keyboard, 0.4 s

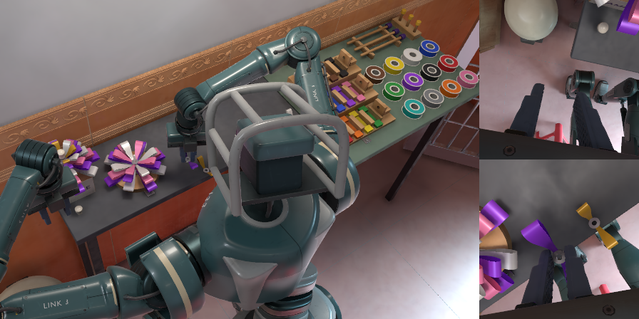R -24 1083 825, 0 100 0, 99 0 17, 14. L -299 994 575, 0 100 1, 82 0 57, 35. Base. Camera 1943, 9 79 60, 99 -11 0

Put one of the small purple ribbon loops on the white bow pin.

R> a46 r33 s3 e27 x1
